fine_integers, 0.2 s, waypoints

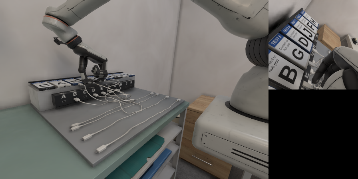R 671 132 100, -11 -1 -99, -12 -99 2, 4, tips 25 48 155, 25 86 157, 9 62 105, -14 57 94, -30 55 84. Base. Camera 122 486 254, 62 -74 -27, -76 -65 5
67054,13163,10000,31172,-1969,-1657,404,2454,4823,15488,2520,8556,15689,876,6159,10509,-1399,5676,9361,-3026,5509,8436,0,0,0

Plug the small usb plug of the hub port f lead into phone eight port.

66953,13169,10242,31171,-1967,-1654,307,2433,4903,15476,2479,8516,15667,856,6231,10502,-1409,5679,9383,-2993,5510,8435,5,0,-1
